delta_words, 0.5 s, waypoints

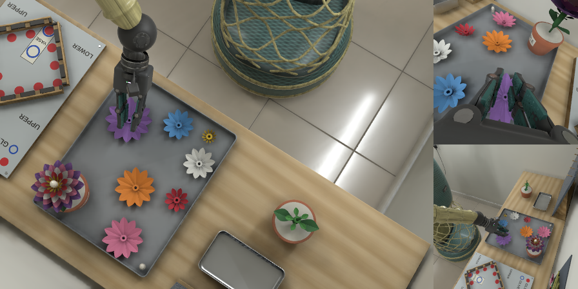R -209 1311 351, -16 73 -67, -97 1 25, 21. Camera 1382, 0 98 21, 100 0 0

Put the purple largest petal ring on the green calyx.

R left 13 down 6 away 6 tipaway 0
